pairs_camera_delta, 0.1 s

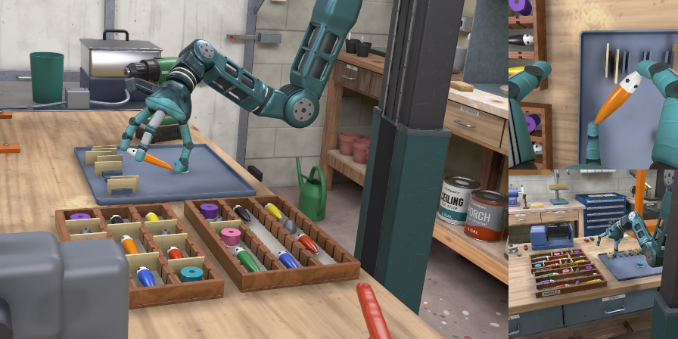R -217 -28 1354, -39 92 2, 6 1 100, 121, tips 0 -67 152, 60 35 152, -60 35 152. Base. Camera 490, 8 -95 -30

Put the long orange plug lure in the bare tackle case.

position x=+10 y=-1 z=-13 rotation rx=+7.8 ry=-15.7 rz=+5.2 grip=-2 thumb thumb_x=+0 thumb_y=+0 thumb_z=+0 index index_x=-1 index_y=+0 index_z=+0 middle middle_x=+1 middle_y=-1 middle_z=+0 | base forward=+0 left=+0 turn_left=+0.0
